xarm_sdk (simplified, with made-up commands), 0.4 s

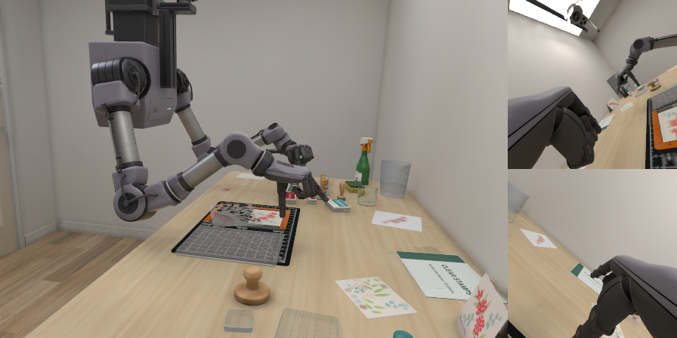R 569 -311 137, 37 4 -93, 92 10 38, 70, tips 15 -12 123, 26 102 126, 5 44 74, -11 40 66, -27 37 60. L 560 114 142, 30 -64 -71, -31 64 -71, 0, tips 21 -44 81, 20 -46 124, 5 -44 75, -11 -40 66, -27 -38 60. Base. Camera 543 -1160 400, -12 97 -20, 99 13 3
right.set_servo_cartesian([568.6, -310.6, 136.9, 158.0, -0.1, 96.0])
right.set_gripper_position(617)
right.move_thumb(14.8, -11.9, 123.1)
right.move_index(25.5, 101.8, 125.6)
right.move_middle(5.0, 43.7, 74.1)
right.move_ring(-11.3, 40.0, 66.1)
right.move_little(-27.0, 37.3, 59.6)
left.set_servo_cartesian([560.5, 113.7, 141.9, -135.0, -0.3, -154.7])
left.set_gripper_position(0)
left.move_thumb(21.3, -43.9, 80.5)
left.move_index(20.3, -45.9, 124.1)
left.move_middle(5.0, -43.7, 74.6)
left.move_ring(-11.3, -40.0, 66.3)
left.move_little(-27.1, -37.8, 59.7)
base.move(0.0, 0.0, 0.0)

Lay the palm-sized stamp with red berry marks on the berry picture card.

right.set_servo_cartesian([568.5, -310.5, 136.8, 157.9, -0.1, 96.0])
right.set_gripper_position(615)
right.move_thumb(15.0, -11.7, 123.3)
right.move_index(26.0, 104.5, 124.6)
right.move_middle(5.0, 43.8, 73.8)
right.move_ring(-11.2, 40.1, 66.0)
right.move_little(-26.9, 37.4, 59.5)
left.set_servo_cartesian([560.0, 113.4, 142.1, -134.9, -0.4, -154.7])
left.move_thumb(21.9, -43.2, 80.0)
left.move_index(20.4, -46.7, 124.8)
left.move_ring(-11.2, -40.0, 66.2)
left.move_little(-27.0, -38.0, 60.3)
base.move(-114.9, 19.0, -0.3)
